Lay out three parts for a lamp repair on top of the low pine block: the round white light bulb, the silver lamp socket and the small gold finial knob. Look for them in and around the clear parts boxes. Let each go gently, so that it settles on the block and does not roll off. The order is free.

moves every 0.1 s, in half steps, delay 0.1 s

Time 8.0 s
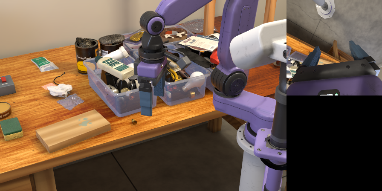C530 R505645486500600500467500406094e564566511

hold
R503502511
R507506527500500500497
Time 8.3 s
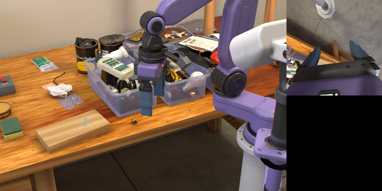C530 R505645486500600500467500406094e564566511

R515510552
R521514574
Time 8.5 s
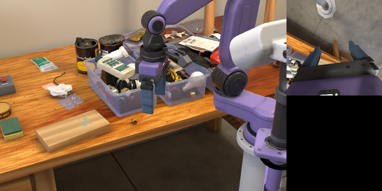C530 R506646490500600500467500406091e565566512

R526518590501500498500
R530520597501500498496
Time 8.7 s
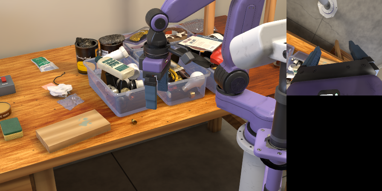C530 R509648500500600500467500406091e569566514

R529520599
R529520599501500498500
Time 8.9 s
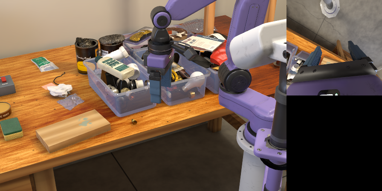C530 R512650511501600499467500406087e573567515

R529520599
R531522600501502498496
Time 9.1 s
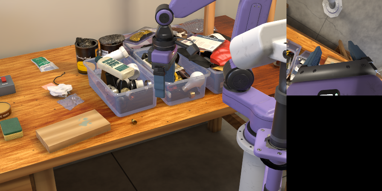C530 R515652522502600499467500406087e575566516

R529520601
R529520601
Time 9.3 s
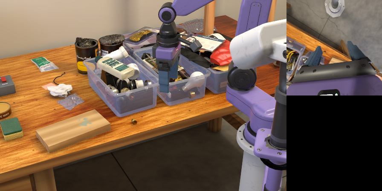C530 R519655533502600499466500406083e575566517

R529520599501500498500
R527520600501500498495e474502528
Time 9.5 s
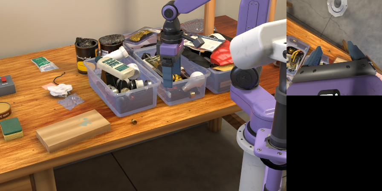C530 R522657544502600498466499406083e574566519

R527520600e466502528
R527520600e465504536
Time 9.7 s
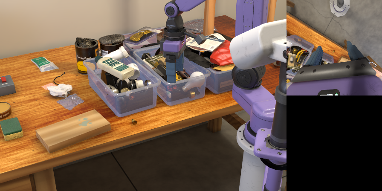C530 R525659555503600498466499406078e571566523

R529520601501500498500e465508544
R529520601501500498496e468512556
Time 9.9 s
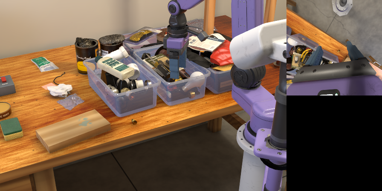C530 R529662566503600498466499406078e568567527

R527520600e473516561
R527520600502500499500e478520565
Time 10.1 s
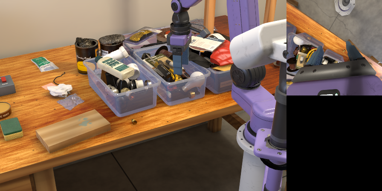C530 R532664577504600497466499406074e564568533

R527520600e480524567
R527520600501500498496e485528571
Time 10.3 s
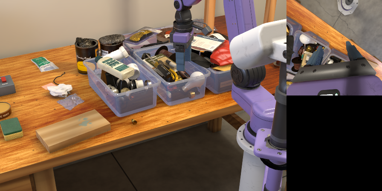C530 R535666589504600498466499406074e562570540

R527520600e491534572
R527520600501500498500e491538570
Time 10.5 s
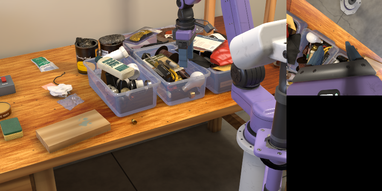C530 R538668600504600497466499406070e560573548

R527524599
R526530594502500499500
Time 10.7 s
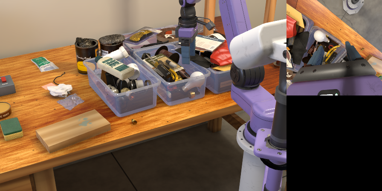C530 R542671611505600497466499406070e559578557

R523546577
R516562550501500498497
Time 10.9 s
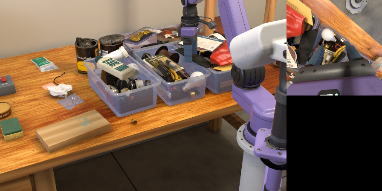C530 R545675621505600497466499406070e560583565

R510562525
R502548509
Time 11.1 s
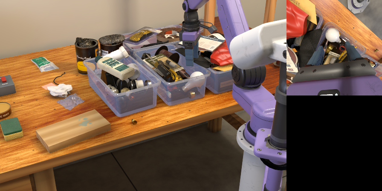C530 R547682625506600497466499406070e560589571

R499528502
R498512499
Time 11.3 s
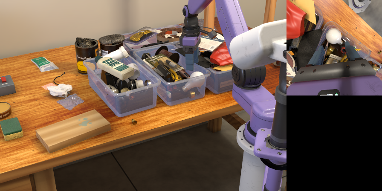C530 R547687626506600497466499406067e559592574

hold
hold
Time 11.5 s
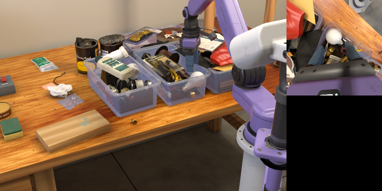C530 R547688626506600497466499406067e559592574

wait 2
R501516498
R501532496
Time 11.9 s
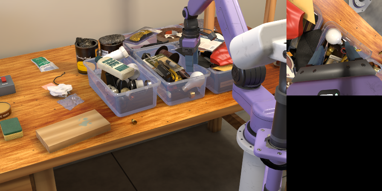C530 R547687626506600497466500406067e559592574

R501538496
R501538498500498500500
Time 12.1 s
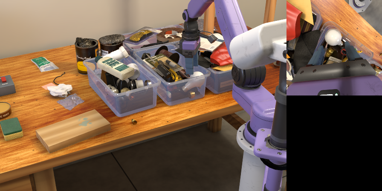C530 R547691625506600497466499406067e559594575

R502534501
R502528499
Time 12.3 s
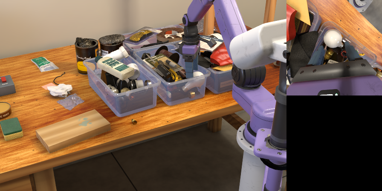C530 R547695625506600497466499406067e558596577

R502520499
R502514501
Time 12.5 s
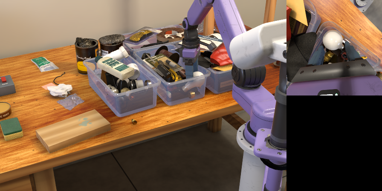C530 R547699625506600497466499406067e558597578

R500508500
hold
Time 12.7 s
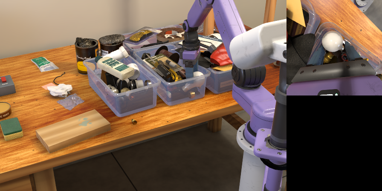C530 R547700625506600497466499406067e558598578

R500500500
R500500500500500500492
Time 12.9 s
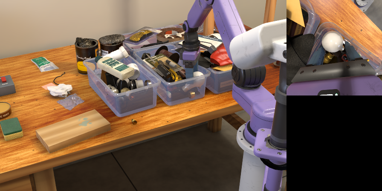C530 R547701625506600497466500406067e558598578

hold
R500500500
hold
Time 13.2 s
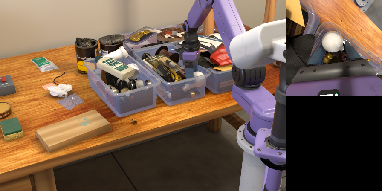C530 R547701625506600497466500406067e558598578

R500500500500500500492
hold
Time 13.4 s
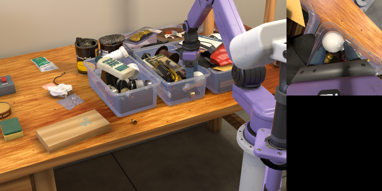C530 R547701625506600497466500406060e558598578

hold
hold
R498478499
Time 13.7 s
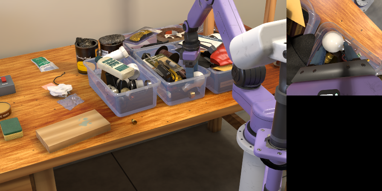C530 R547701625506600497466500406059e558598578

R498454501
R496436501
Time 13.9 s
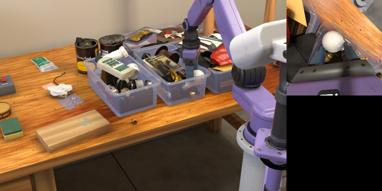C530 R547697625506600498466500406060e558597578

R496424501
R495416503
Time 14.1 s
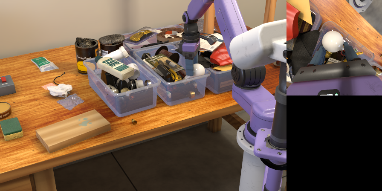C530 R546689625506600498466500406061e559594575

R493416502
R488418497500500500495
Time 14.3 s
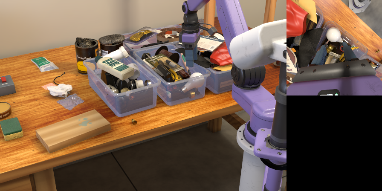C530 R546680626506600498466500406052e559590572

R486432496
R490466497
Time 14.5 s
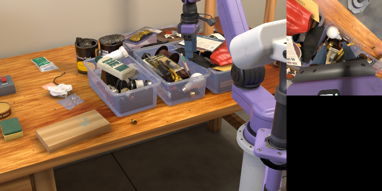C530 R545671625506600498466500406052e560586568

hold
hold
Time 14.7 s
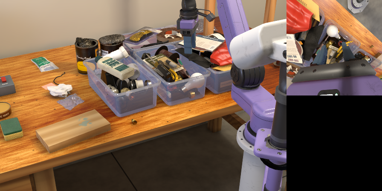C530 R544668625506600498466500406049e559585567

R500504500500500500518
R504518501
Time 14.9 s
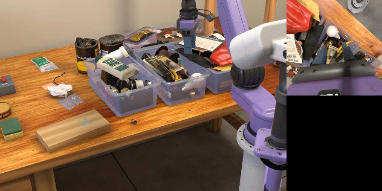C530 R544669625506600498466500406049e559585567

R508538500500502500500
R513556499
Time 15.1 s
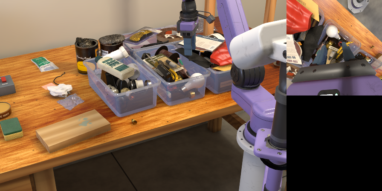C530 R544671625506600498466500406059e559586567

R515568500500502500500
R512562501
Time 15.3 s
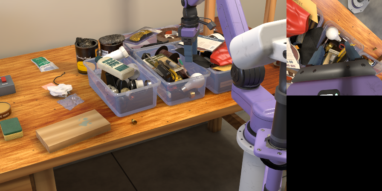C530 R546678625506600498466500406067e559587569

R508552500
R506546500
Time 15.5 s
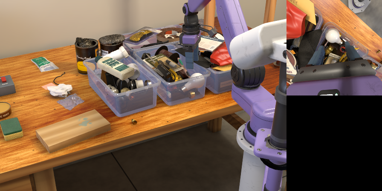C530 R547685625506600497465500406067e559590572

R504544499
R502542501
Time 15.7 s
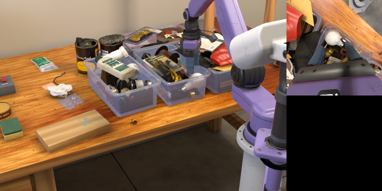C530 R548690625506600497465500406067e559592574

R502540501
R502538499
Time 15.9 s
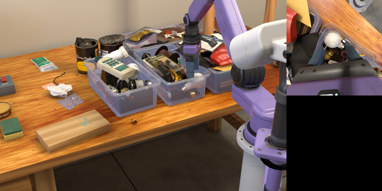C530 R548695625506600497465500406067e559594576

R502534499
R502526501
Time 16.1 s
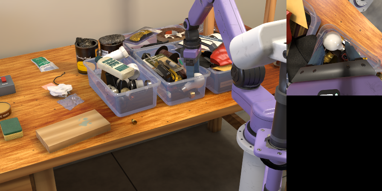C530 R548699625506600497465500406067e558597577

R500518500
R500510500
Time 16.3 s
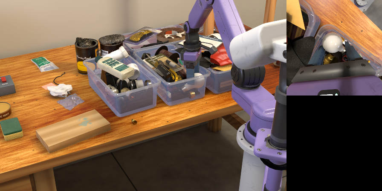C530 R548702625506600498465500406067e558598578

hold
hold
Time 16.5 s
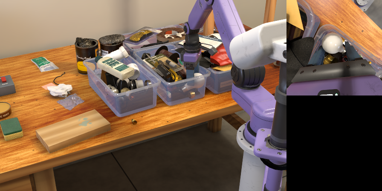C530 R548702625506600498465500406067e558599579

R501500498500500500492
hold
hold
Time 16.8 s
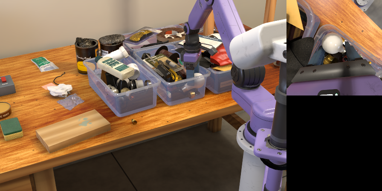C530 R548702625506600498465500406067e558599579

R499500498500500500492
hold
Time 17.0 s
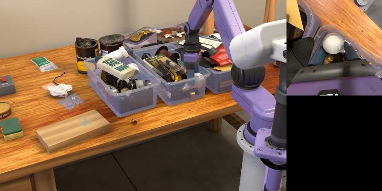C530 R548702625506600498465500406061e558599579

hold
hold
hold
